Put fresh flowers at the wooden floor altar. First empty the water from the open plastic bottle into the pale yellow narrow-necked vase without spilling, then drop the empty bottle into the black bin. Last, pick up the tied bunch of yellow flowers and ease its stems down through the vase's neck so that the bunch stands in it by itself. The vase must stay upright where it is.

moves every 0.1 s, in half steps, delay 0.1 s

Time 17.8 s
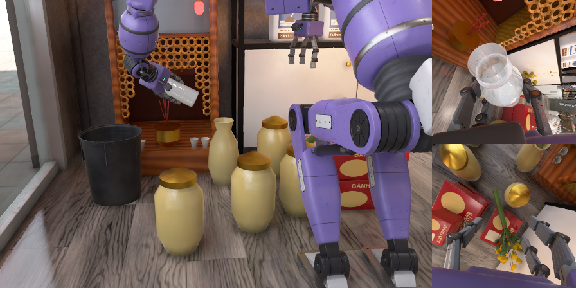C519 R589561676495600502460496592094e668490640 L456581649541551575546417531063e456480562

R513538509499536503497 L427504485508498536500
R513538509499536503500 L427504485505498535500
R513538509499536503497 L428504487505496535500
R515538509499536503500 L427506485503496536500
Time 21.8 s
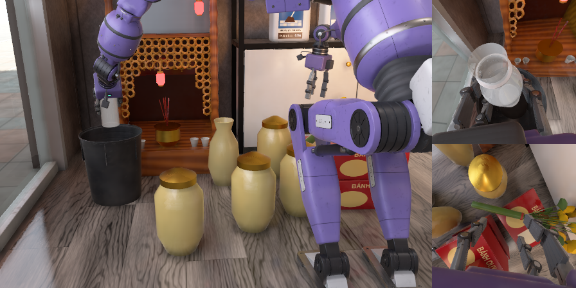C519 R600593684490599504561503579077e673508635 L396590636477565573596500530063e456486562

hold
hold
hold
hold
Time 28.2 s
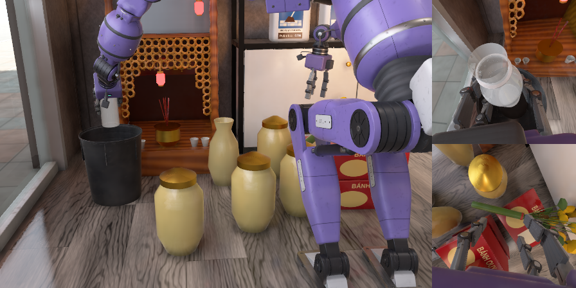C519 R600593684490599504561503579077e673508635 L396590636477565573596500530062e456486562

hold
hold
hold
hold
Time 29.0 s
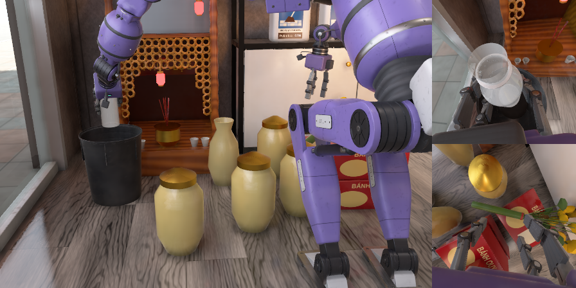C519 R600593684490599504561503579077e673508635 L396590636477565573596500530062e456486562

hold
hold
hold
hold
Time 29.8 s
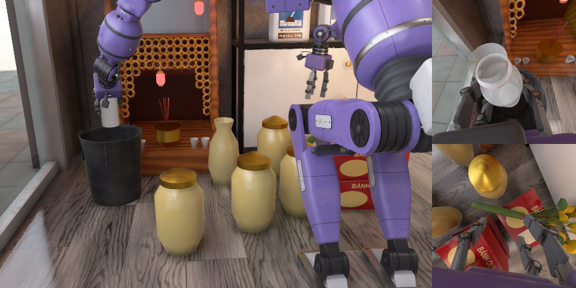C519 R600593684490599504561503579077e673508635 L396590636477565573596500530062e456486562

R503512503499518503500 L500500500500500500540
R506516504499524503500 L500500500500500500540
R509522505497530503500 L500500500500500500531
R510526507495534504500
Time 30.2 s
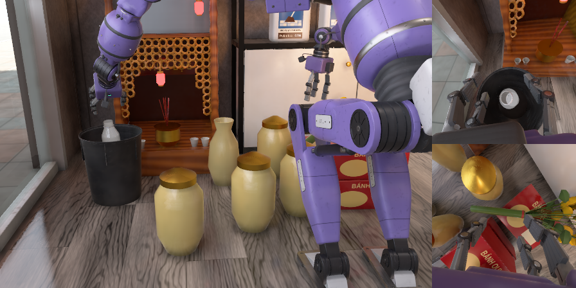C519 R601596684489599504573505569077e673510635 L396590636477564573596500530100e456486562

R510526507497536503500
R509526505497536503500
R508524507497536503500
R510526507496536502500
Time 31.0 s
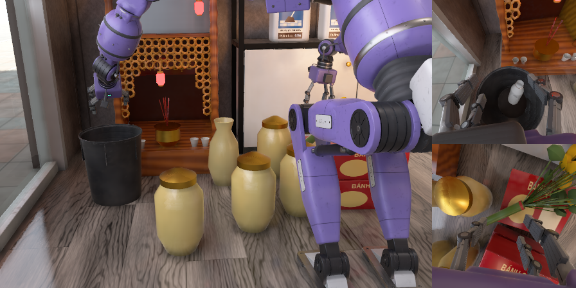C519 R605608687487599504598512518077e673517632 L398589635481565574597500524104e456486561

R508524507495536504500 L539490476500530500500
R509526505495536504500 L545490473500534500500
R509526505497536503500 L548490470497536499500
R510526507497534503500 L550490471497536499500
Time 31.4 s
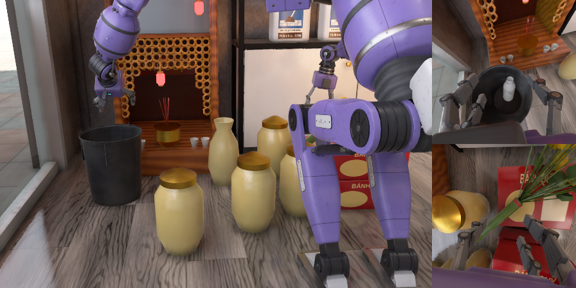C519 R607614689485599505598516489077e672520631 L407587630498565576600501502104e456482559

R510526507495534502500 L549492471497536499500
R510526507495536502500 L549492471498536501500
R508524507495536504500 L548490470498536501500
R509524505495536504500 L548490470497536499500
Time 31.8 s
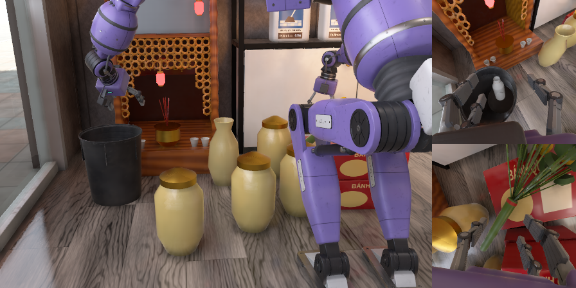C519 R609619690484599505592517466077e671524629 L416585624515566573598502478104e456479557

R509524505495532502500 L548490470497536499500
R507520506496526502500 L548490470499536498500
R504512505499518503500 L543490474499532498500
R503508503499512503500 L535492480497528499500
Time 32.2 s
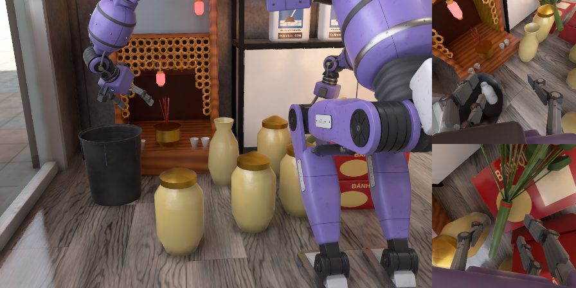C519 R611624691483598505580517442077e669527628 L428583616536568564587501450104e456477556

R503504501 L526494486497520499500
L516498491500512500500
L506498495500506500500
hold
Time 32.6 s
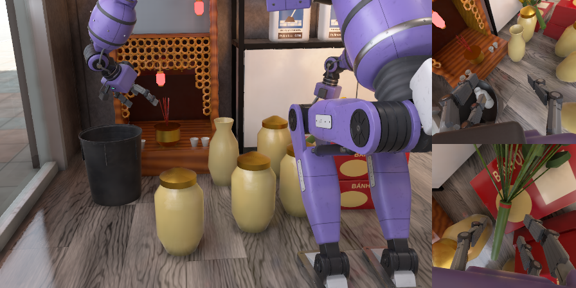C519 R611625692482598506577518439077e669528628 L433582613544568558579501439104e456475556

L500500500
hold
R500502500
R499510503501500497500
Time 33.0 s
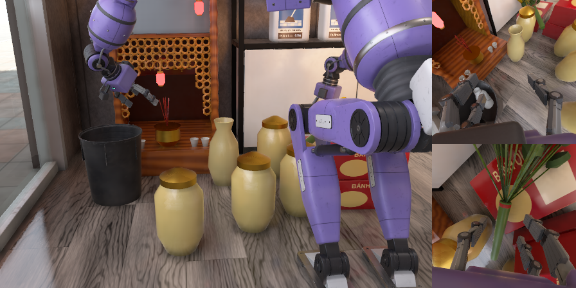C519 R611625691482598506577518439077e669528628 L433582613545568558579500439104e456475556

R497522508503500497500
R496538515505500496500
R497550517506500495500
R496550515506500495500
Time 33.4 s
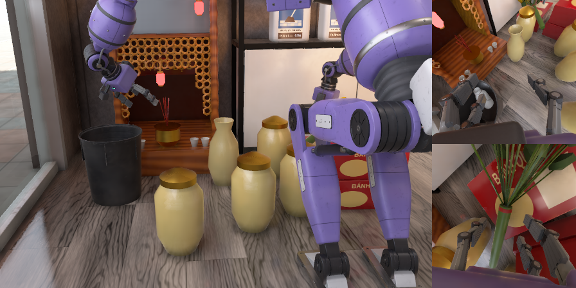C519 R611631694485599508578517440077e665531628 L433582613545568558579500439104e456475556

R495546513
R495540509504500498500
R495532504
R497522503
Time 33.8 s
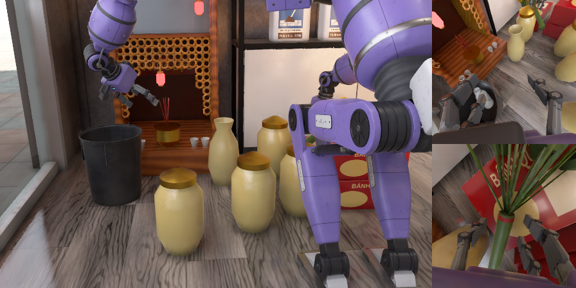C519 R610641696487599510578517440077e655536627 L433582613544568558579500439104e456475556

R497514503
R498508501
hold
hold
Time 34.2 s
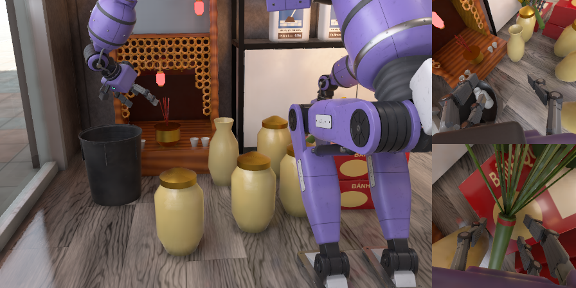C519 R609644696487599511578517440077e650538627 L433582613545568558579500439104e456475556

R500498500500500500460
R500500500500500500460
R500500500500500500460
hold
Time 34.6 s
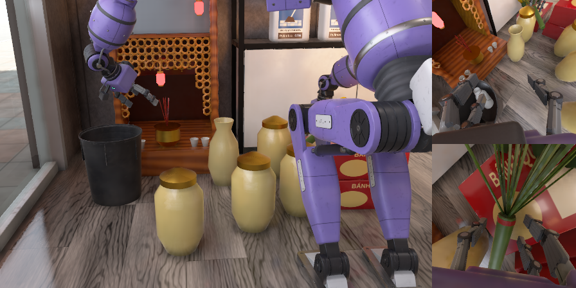C519 R609644696487599511578517440076e650538627 L433582613545568558579500439104e456475556

R500500500500500500460
R500500500500500500460
hold
hold
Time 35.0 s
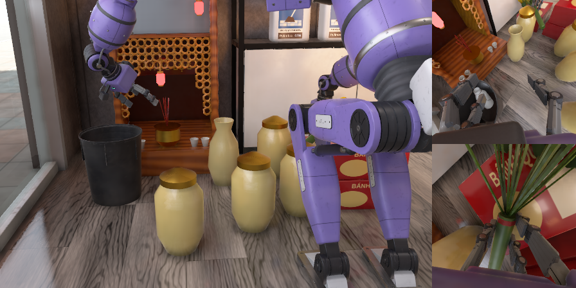C519 R609644696487599511578517440034e650538627 L433582613545568558579500439104e456475556

hold
hold
R499488498
R497472493
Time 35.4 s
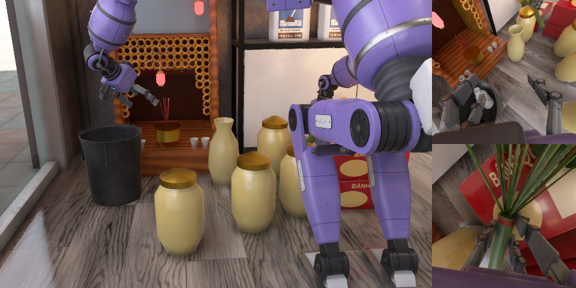C519 R609644696487599511578517440034e651538627 L433582613545568558579500439104e456475556

R498454486502500504500
R497440475502500510500 L500500500
R500430465506498517500
R495428460507496521500
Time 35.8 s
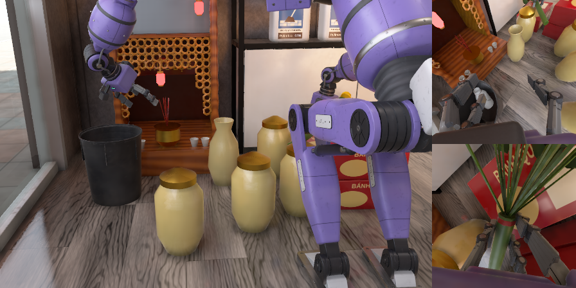C519 R609632692481597512577522440034e664533627 L433582613545568558579500439104e456475556

R485434463511490524500
R475442465515484524500e570478475
R469446470520482524500e557482476
R462448475521480523500e543488478
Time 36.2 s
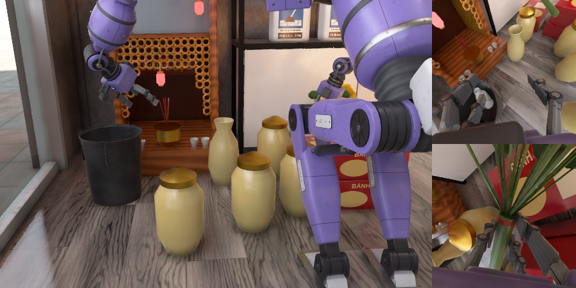C519 R605618684463591519576541450034e683528621 L433582613545568558579500439104e456476556

R459450477522480521500e535492480
R459450477522480521500e531494481
R461450476522480521500e527494483
R461450476522480521500
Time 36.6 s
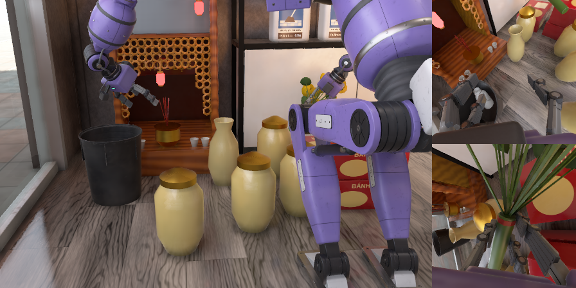C519 R596607678445579526574561470034e692526617 L433582613545568558579500439104e456476556

R461450476522480521500
R461450476522478521500
R461450478522478521500
R460450474521480521500
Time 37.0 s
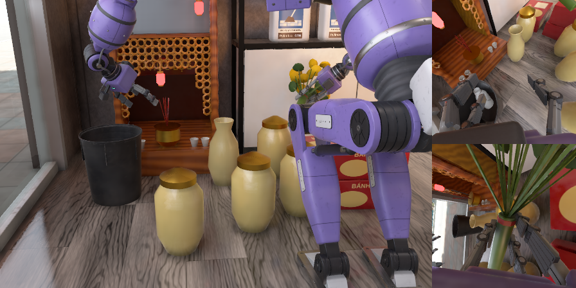C519 R587596673429565527566575494034e696524614 L433582613545568558579500439104e456475556

R460450474521480523500
R461450476522480521500
R461450478524480520500
R459450477526482519500
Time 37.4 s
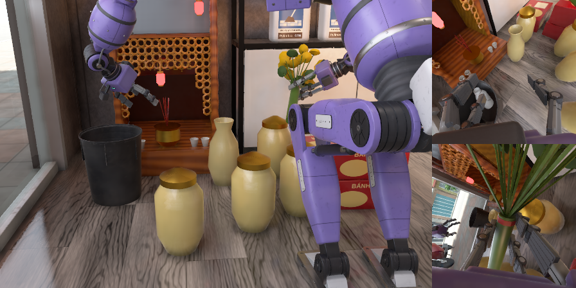C519 R578585667415548524552584516034e698525612 L433582613545568558579500439104e456475556

R458452480529486515500
R455452483532488512500
R454454486535492508500
R453456488536496506500
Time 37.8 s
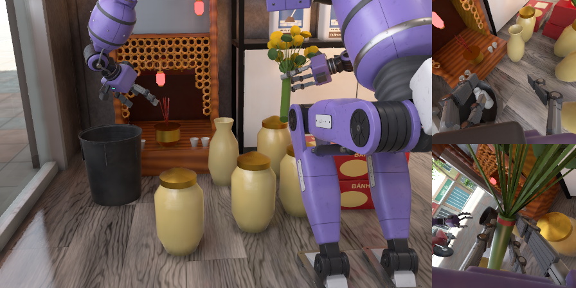C519 R568574663408533523540583540034e696534607 L433582613545568558579500439104e456475556

R450454487536496506500e481500517
R450454487537496503500e476526500
R450454487537496503500e468550482
R451454489537498505500e462558475
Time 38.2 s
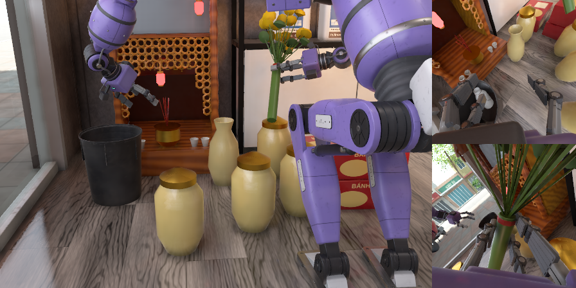C519 R557564660407522528535570562034e692537609 L433582613545568558579500439104e456475556

R452454491537498505500e459554477
R454456490536498506500e457546482
R453456488536498506500e458536490
R451456489537498505500e456530496
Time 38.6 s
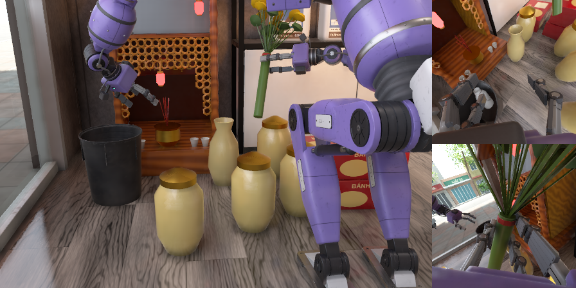C519 R547555658405512530532553578034e683548605 L433582613545568558579500439104e456475556

R449458490537498503500e452526500
R445466490533500500500e448524502
R438482493531502497500e437530498
R431496498532504492500e423536491
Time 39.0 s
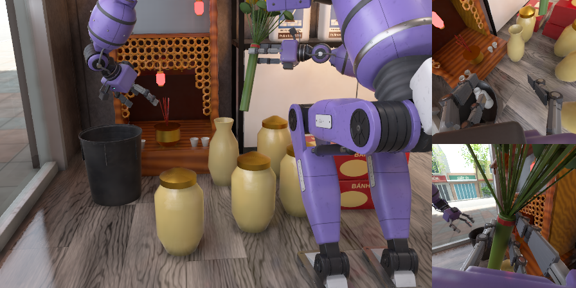C519 R534546655405500531530527591034e672553605 L433582613544568558579500439104e456475556

R423512504532506488500e410540481
R417526507530508484500e397544467
R424530506524510485500e397542457
R436528505520510486500e408536452
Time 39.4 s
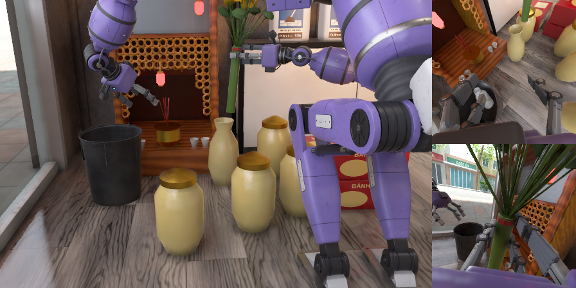C519 R516549656406502535535501594034e653561602 L433582613544568558579500439104e456475556

R454520505513508490500e432524461
R470514502507504492500e455514474
R487506501503502497500
R497502499
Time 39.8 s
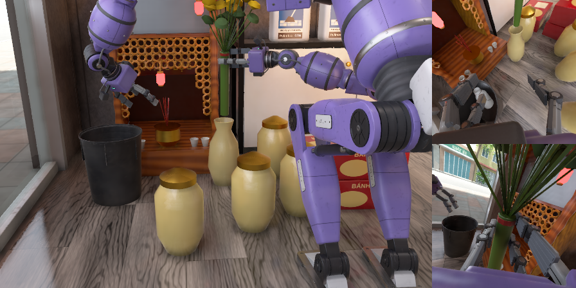C519 R508553657408505539539489592034e638566594 L433582613544568558579500439104e456475556

hold
hold
R501506502
R500514504e500500500
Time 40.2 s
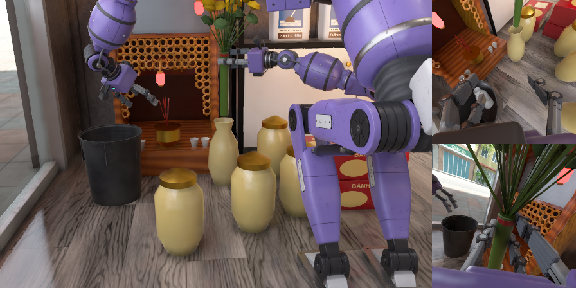C519 R507554657408505540539489591034e637567593 L433582613545568558579500439104e456475556

R498526505e499500498
R498534505498498501500e503498501
R501540506496500500500e505496506
R501542506e507496510
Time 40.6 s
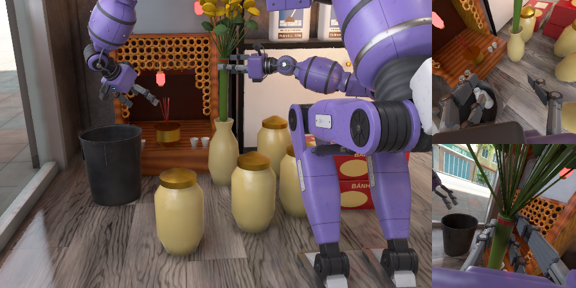C519 R507560659408504539539490592034e637567593 L433582613545568558579500439104e456475556

R499542507497500499500e505494511
R499544507
R500550509495500498500
R499556512492500497500
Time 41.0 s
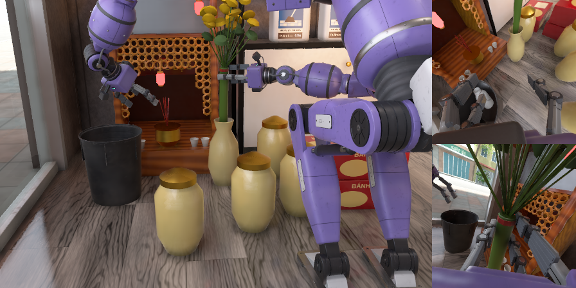C519 R507570660408505540539492592034e638565596 L433582613545568558579500439104e456475556

R498562514492498497500
R498568516492498497500
R498568516492500497500
R499564513493500499500
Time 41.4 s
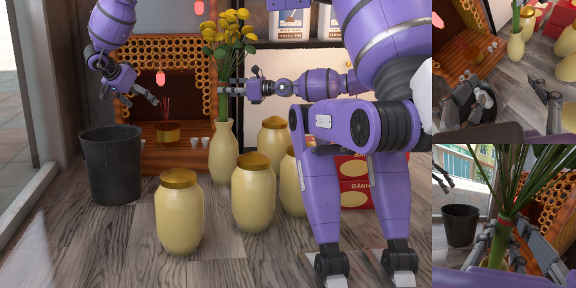C519 R506585663408509539539498592034e638560604 L433582613544568558579500439104e456475556

R500558509495500498500
R500552504
R498544501
R501540502
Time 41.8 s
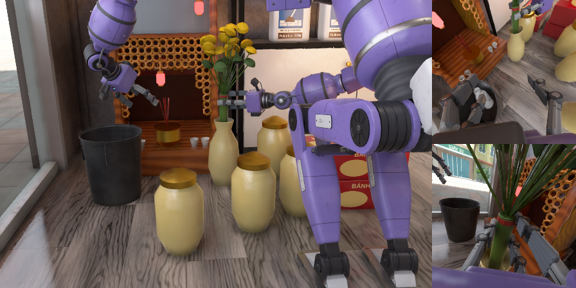C519 R506597665408510538539501592034e633556609 L433582613544568558579500439104e456475556

R500532500
R499520498
R500508500
hold
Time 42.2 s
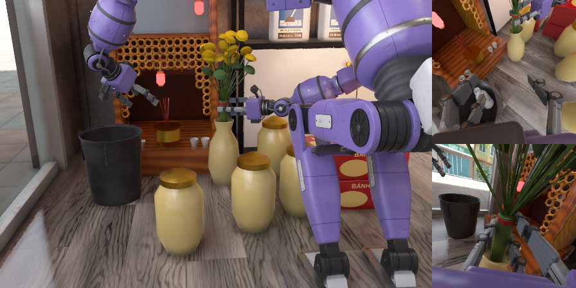C519 R506603665408510538539500592034e629555610 L433582613545568558579500439104e456475556

hold
R500500500501500502510
hold
hold
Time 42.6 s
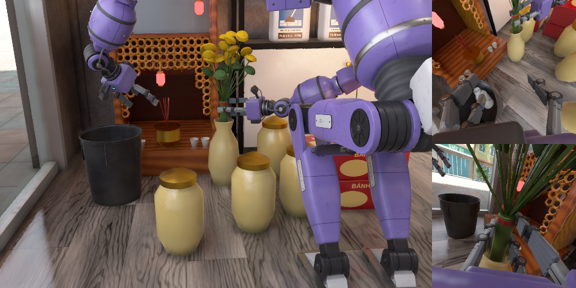C519 R506604665408510538539501592034e629555610 L433582613545568558579500439104e456475556

hold
hold
hold
R500498500500500500513
